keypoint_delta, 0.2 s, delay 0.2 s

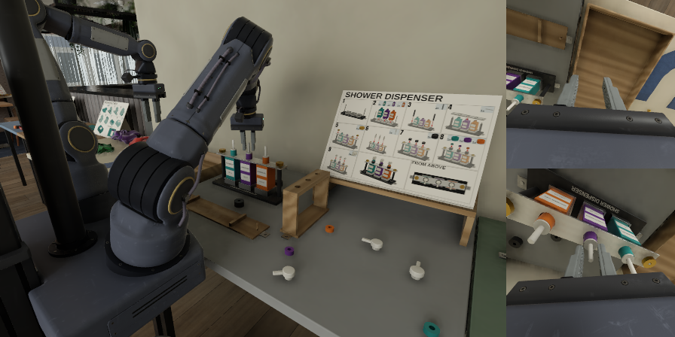R -21 271 968, 3 98 17, -99 0 16, 22. L -364 164 988, 1 100 0, -88 0 48, 38. Base. Camera 444, -1 35 94, 100 2 0

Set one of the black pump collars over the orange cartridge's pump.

R502476501504501499495501500 L500500500 B500500500
